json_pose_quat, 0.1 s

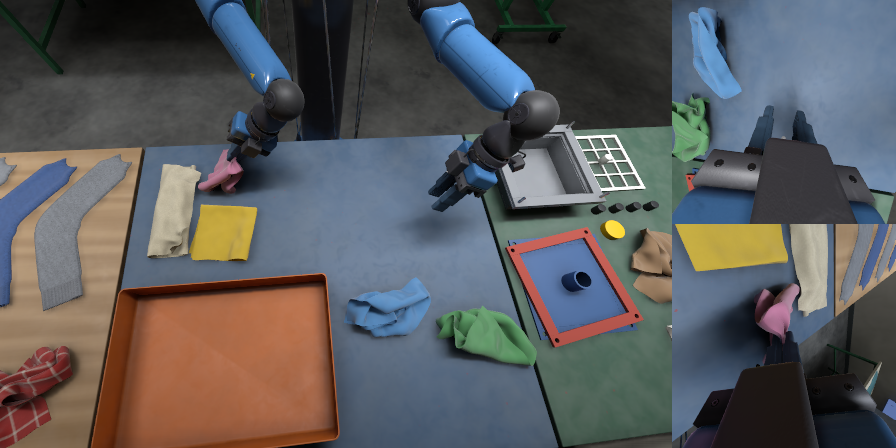R 308 -202 87, 2 -62 -79, 2 -79 62, 5. L 436 262 141, 19 -34 -92, -98 1 -21, 30. Base. Camera 738 10 704, -39 5 -92, 0 100 6
{"right": {"position": [0.308, -0.202, 0.087], "rotation": [0.325, 0.945, 0.013, 0.008], "gripper": 0.005}, "left": {"position": [0.436, 0.262, 0.141], "rotation": [0.051, 0.678, -0.707, 0.195], "gripper": 0.030}, "base": [0.000, 0.000, 0.000]}

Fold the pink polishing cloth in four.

{"right": {"position": [0.308, -0.190, 0.078], "rotation": [0.332, 0.943, 0.013, 0.007], "gripper": 0.000}, "left": {"position": [0.436, 0.261, 0.141]}}
